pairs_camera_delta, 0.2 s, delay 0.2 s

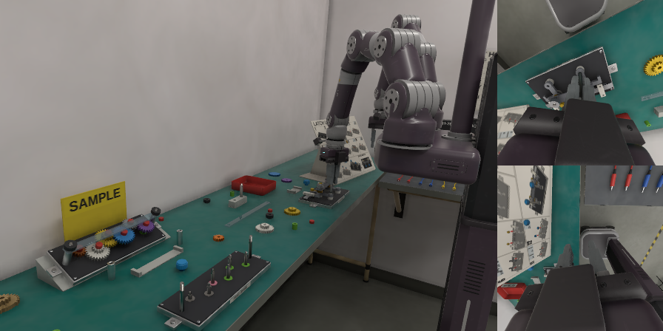R 564 -90 1573, -3 97 24, 94 11 -32, 31. L 307 54 1325, -3 97 24, -91 7 -41, 9. Base. Camera 450, 4 -97 -24

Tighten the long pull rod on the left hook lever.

R: position x=+0 y=+0 z=+0 | L: position x=+0 y=+1 z=+0 rotation rx=-0.1 ry=-0.8 rz=-0.2 grip=+15 | base forward=+0 left=+0 turn_left=+0.0
